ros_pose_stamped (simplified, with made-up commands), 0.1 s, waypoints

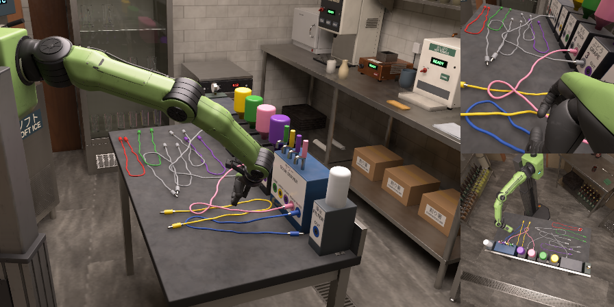R 163 -632 108, -6 31 -95, 100 -1 -7, 8, tips 17 31 106, 18 63 108, 6 44 74, -10 40 66. Base. Camera -1051 -651 845, 91 2 -42, 4 -100 4
pose: {position: {x: 0.1632, y: -0.6318, z: 0.1079}, orientation: {x: -0.706, y: -0.690, z: -0.089, w: 0.135}}
gripper: {position: 0.0076}
thumb: {thumb_x: 0.0174, thumb_y: 0.0309, thumb_z: 0.1062}
index: {index_x: 0.0180, index_y: 0.0634, index_z: 0.1077}
middle: {middle_x: 0.0058, middle_y: 0.0438, middle_z: 0.0738}
ring: {ring_x: -0.0098, ring_y: 0.0398, ring_z: 0.0661}
base: {forward: 0.0000, left: 0.0000, turn_left: 0.000}

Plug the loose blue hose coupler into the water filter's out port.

pose: {position: {x: 0.1550, y: -0.6246, z: 0.0728}, orientation: {x: -0.710, y: -0.696, z: -0.049, w: 0.099}}
gripper: {position: 0.0078}
thumb: {thumb_x: 0.0174, thumb_y: 0.0308, thumb_z: 0.1063}
index: {index_x: 0.0181, index_y: 0.0631, index_z: 0.1078}
middle: {middle_x: 0.0067, middle_y: 0.0431, middle_z: 0.0734}
ring: {ring_x: -0.0098, ring_y: 0.0398, ring_z: 0.0662}
base: {forward: 0.0001, left: 0.0000, turn_left: 0.000}
